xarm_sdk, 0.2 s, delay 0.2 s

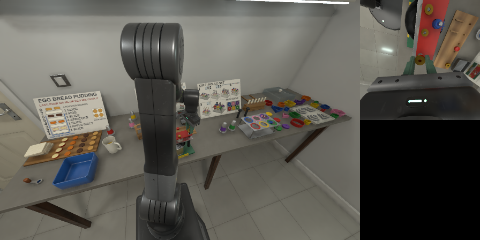R 397 -217 168, 0 1 -100, 94 34 0, 27. Base. Camera -87 -23 685, 74 -20 -65, -27 -96 0
arm.set_servo_cartesian([396.5, -216.9, 168.3, -180.0, -0.3, 109.8])
arm.set_gripper_position(205)
base.move(0.0, 0.0, 0.0)

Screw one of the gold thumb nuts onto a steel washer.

arm.set_servo_cartesian([396.5, -217.1, 162.0, -180.0, -0.3, 109.8])
arm.set_gripper_position(9)
base.move(0.0, 0.1, 0.0)
